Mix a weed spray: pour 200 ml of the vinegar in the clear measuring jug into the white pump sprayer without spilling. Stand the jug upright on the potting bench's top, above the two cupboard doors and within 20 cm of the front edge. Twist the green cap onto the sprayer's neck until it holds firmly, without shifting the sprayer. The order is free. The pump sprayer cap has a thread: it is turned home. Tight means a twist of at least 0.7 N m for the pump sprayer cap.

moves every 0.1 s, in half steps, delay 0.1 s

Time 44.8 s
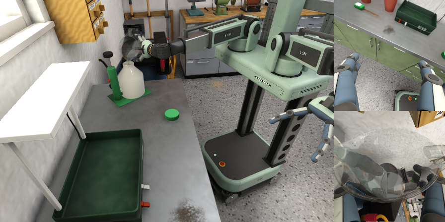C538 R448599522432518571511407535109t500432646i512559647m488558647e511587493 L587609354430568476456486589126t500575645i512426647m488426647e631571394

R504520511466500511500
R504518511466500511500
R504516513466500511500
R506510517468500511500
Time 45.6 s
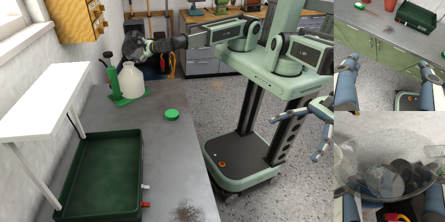C538 R449604526429532563520424562109t500432646i512560647m488558647e514584501 L587609354430568476456486589126t500575645i512426647m488426647e631571394

hold
hold
hold
hold
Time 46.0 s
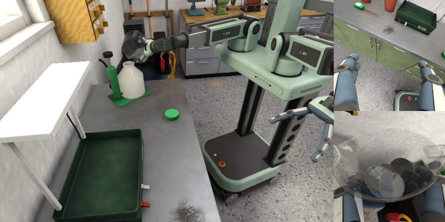C538 R449604527429533562520426564109t500432646i512560647m488558647e514584502 L587609354430568476456486589126t500575645i512426647m488426647e631571394

hold
hold
hold
hold
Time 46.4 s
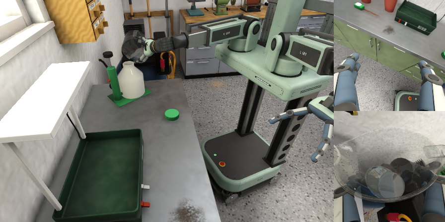C538 R449604527429533562520426564109t500432646i512560647m488558647e514584502 L587609354430568476456486589126t500575645i512426647m488426647e631571394

hold
hold
hold
hold
